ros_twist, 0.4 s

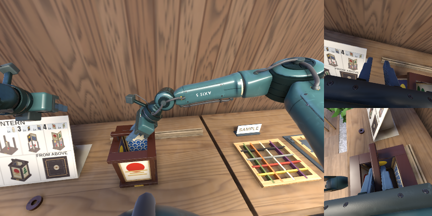R 426 78 249, 0 65 -76, 100 -2 -1, 16. L 482 311 356, 70 0 -71, 0 -100 0, 28. Base. Camera 116 -10 609, 79 -9 -61, -11 -99 0

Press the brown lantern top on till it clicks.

right_twist: {linear: {x: 0.001, y: -0.001, z: -0.037}, angular: {x: 0.00, y: 0.00, z: 0.00}}
right_gripper: {position: 0.007}
left_twist: {linear: {x: 0.000, y: 0.000, z: 0.000}, angular: {x: 0.00, y: 0.00, z: 0.00}}
left_gripper: {position: 0.028}
cmd_vel: {linear: {x: 0.000, y: 0.000}, angular: {z: 0.000}}
